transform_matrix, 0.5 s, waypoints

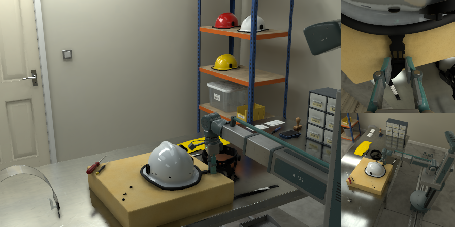R 735 70 118, -1 -3 -100, 95 -30 0, 26. Camera -733 1083 937, 84 -46 -30, -48 -87 -2
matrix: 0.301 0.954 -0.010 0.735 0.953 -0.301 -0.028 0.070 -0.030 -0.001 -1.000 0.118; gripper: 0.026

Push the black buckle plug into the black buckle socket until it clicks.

matrix: 0.143 0.990 -0.006 0.753 0.989 -0.143 -0.029 0.068 -0.030 -0.001 -1.000 0.118; gripper: 0.000
